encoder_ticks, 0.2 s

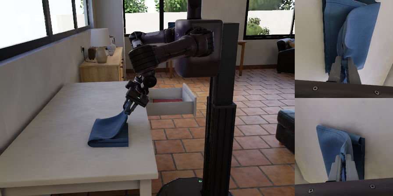R joints 83 35 -109 129 -64 -51 83, 403 -65 298, 54 14 -83, -84 0 -54, 7. L joints 84 36 -109 129 -65 -51 84, 398 68 297, 53 -14 -84, 84 0 54, 10. Torso joints 759. Base. Camera 373 1298 771, -6 -95 -31, -100 7 -2
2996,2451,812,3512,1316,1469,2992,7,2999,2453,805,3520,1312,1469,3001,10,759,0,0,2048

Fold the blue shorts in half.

2966,2443,757,3514,1389,1376,2955,7,2968,2443,746,3521,1389,1363,2964,5,759,0,0,2048
